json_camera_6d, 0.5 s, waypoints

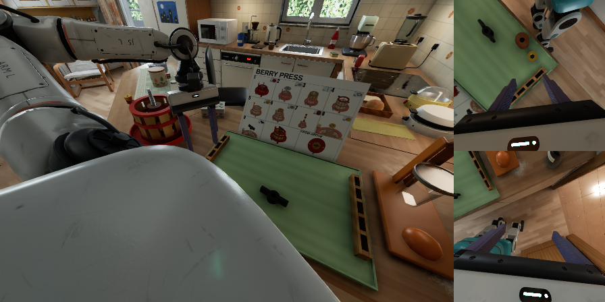R 369 215 -44, 0 72 70, 53 59 -61, 128. L -75 -23 495, 10 84 54, -89 32 -33, 72. Base. Head 58 44. Camera 471, 0 -72 -69
{"right": {"position": [0.369, 0.215, -0.044], "rotation": [0.847, -0.370, 0.381, 0.531, 0.589, -0.610], "gripper": 0.128}, "left": {"position": [-0.075, -0.023, 0.495], "rotation": [0.445, 0.446, -0.776, -0.890, 0.315, -0.329], "gripper": 0.072}, "base": [0.000, 0.000, 0.000], "head": [1.010, 0.768]}

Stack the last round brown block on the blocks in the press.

{"right": {"position": [0.369, 0.215, -0.044], "rotation": [0.847, -0.370, 0.381, 0.531, 0.589, -0.609], "gripper": 0.128}, "left": {"position": [0.002, 0.119, 0.453], "rotation": [0.180, 0.397, -0.900, -0.982, 0.132, -0.138], "gripper": 0.075}, "base": [0.000, 0.000, 0.000], "head": [1.008, 0.768]}
